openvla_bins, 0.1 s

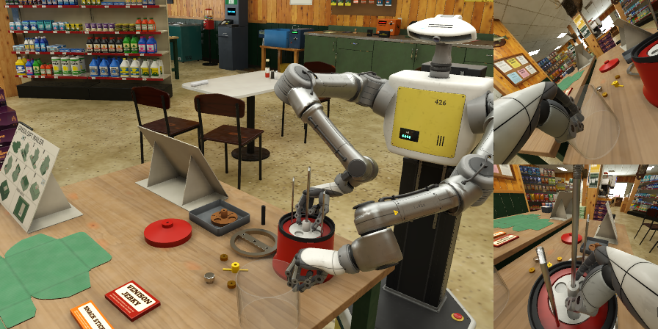R 183 175 1282, -34 94 -5, -76 -25 60, 22, tips 14 24 134, 17 77 135, 7 47 77, -11 44 69. L 128 296 1032, -34 82 46, 88 45 -15, 0, tips 17 -43 133, 26 -58 135, 7 -56 135, -11 -47 60. Base. Camera 794, 0 -93 -37

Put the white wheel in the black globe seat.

128 123 126 128 128 128 54 128 128 128 128 128 128 128 128 128 128 128 128 128 128 128 128 128 128 0 128 128 128 128 128 128 128 128 128 128 128 128 128 128 128
